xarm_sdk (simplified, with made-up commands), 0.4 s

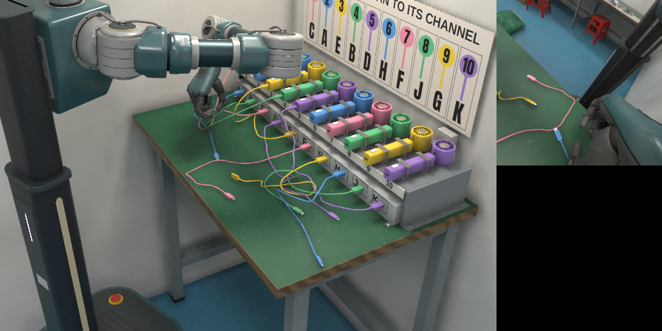R 361 -140 119, 12 -22 -97, -99 3 -13, 11, tips 17 29 107, 17 66 108, 7 44 74, -10 40 66, -21 39 59. Base. Camera -665 -1125 892, 64 54 -55, 65 -76 0
arm.set_servo_cartesian([360.8, -140.0, 119.2, -172.6, -12.2, -93.5])
arm.set_gripper_position(100)
arm.move_thumb(17.5, 28.6, 106.6)
arm.move_index(17.3, 66.2, 108.2)
arm.move_middle(6.6, 43.6, 73.7)
arm.move_ring(-9.8, 40.0, 65.8)
arm.move_little(-21.3, 38.7, 59.4)
base.move(0.0, 0.0, 0.0)

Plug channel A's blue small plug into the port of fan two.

arm.set_servo_cartesian([360.0, -141.6, 53.0, -175.7, -11.8, -120.6])
arm.set_gripper_position(102)
arm.move_thumb(17.2, 28.3, 106.9)
arm.move_index(17.0, 66.9, 108.0)
arm.move_middle(6.6, 43.6, 73.9)
arm.move_ring(-9.9, 40.3, 65.7)
arm.move_little(-21.1, 38.6, 59.3)
base.move(0.1, 0.0, 0.0)
